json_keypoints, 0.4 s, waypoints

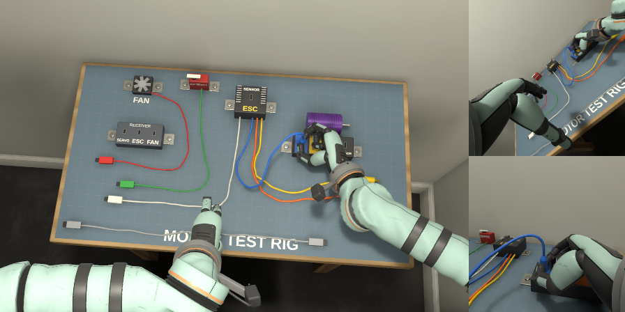R 689 -108 30, 34 67 -66, 94 -25 23, 1, tips 21 29 91, 16 46 92, 5 38 53. L 472 54 157, 0 0 -100, -100 0 0, 81, tips 13 10 103, 18 -89 104, 3 -90 105. Base. Camera 343 9 979, 31 2 -95, 3 -100 -1
{"right": {"points": [648.4, -187.8, 109.2, 679.0, -105.0, 27.3, 698.6, -110.2, 32.0], "thumb": [20.7, 28.6, 90.8], "index": [15.5, 46.5, 91.7], "middle": [5.5, 37.5, 53.1]}, "left": {"points": [472.0, 53.4, 277.4, 421.6, 53.5, 157.5, 522.2, 53.5, 157.4], "thumb": [12.7, 10.3, 103.3], "index": [17.8, -89.0, 104.3], "middle": [3.4, -89.5, 105.2]}, "base": [0.0, 0.0, 0.000]}

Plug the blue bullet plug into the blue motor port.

{"right": {"points": [649.7, -187.2, 109.5, 679.3, -104.4, 27.1, 700.7, -110.1, 32.2], "thumb": [20.7, 26.5, 91.0], "index": [15.5, 47.4, 91.7], "middle": [5.4, 37.6, 53.6]}, "left": {"points": [472.5, 53.5, 277.2, 421.9, 53.6, 157.4, 522.5, 53.7, 157.1]}, "base": [0.1, 0.1, 0.001]}
